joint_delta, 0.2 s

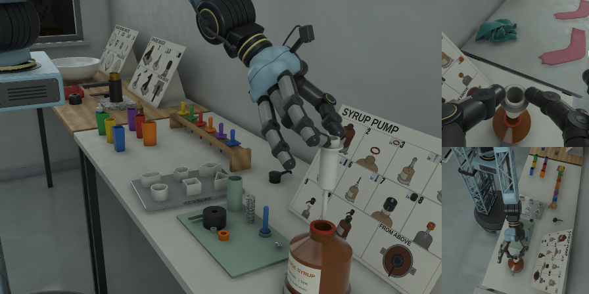R joints 48 33 -6 114 28 -19 74, 513 -673 329, 32 -72 -61, -91 -41 0, 24, tips 0 -25 175, 30 94 177, 0 22 178, -30 94 176. Torso joints 619. Camera 40 -1246 576, 41 84 -36, 90 -44 0

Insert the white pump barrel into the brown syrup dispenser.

R502502502500497498502485t500506498i500500500m500491497r500501500
